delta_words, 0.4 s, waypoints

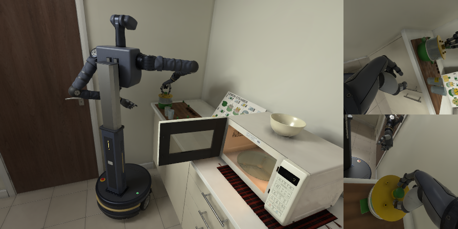R -23 534 1686, 0 100 0, -98 0 19, 41, tips 15 19 124, 24 74 125, 6 75 125, -10 40 66, -21 39 60. L -300 640 1564, 91 18 -37, -22 -53 -82, 10, tips 15 -30 124, 15 -64 125, 6 -44 74, -10 -40 66, -22 -39 59. Base. Camera 701, 3 41 91, 100 -6 0

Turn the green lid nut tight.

R down 1 away 1 ccw 41t500499500i500500500m500500500l500500500 L right 0 tipaway 0t500501501i500500499m500500500r500500499l500501500 B500500500
